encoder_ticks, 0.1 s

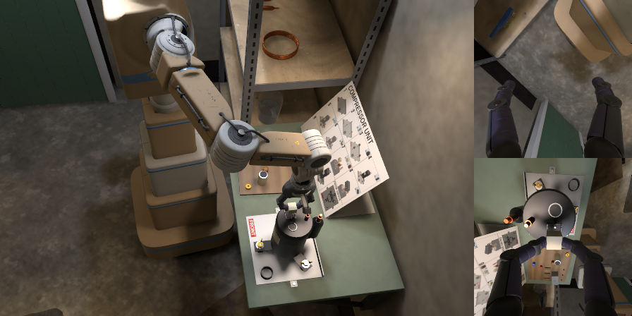R joints 70 77 -86 81 -74 -2 -79, 302 -570 1065, 0 0 -100, -99 12 0, 18, tips 0 -16 144, 0 19 146. L joints -31 4 8 66 -5 -31 45, 40 355 727, 7 6 -100, -69 -72 -9, 126, tips 0 74 146, 0 -73 147. Torso joints 745. Base. Camera -41 -1059 2181, 17 52 -84, 97 -25 4
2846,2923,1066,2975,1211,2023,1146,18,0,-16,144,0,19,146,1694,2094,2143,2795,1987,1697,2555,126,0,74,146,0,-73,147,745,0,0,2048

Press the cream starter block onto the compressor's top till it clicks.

2840,2905,1060,2954,1210,2019,1143,3,0,18,123,0,-34,103,1695,2094,2143,2795,1987,1696,2555,126,0,75,146,0,-74,147,745,0,0,2048
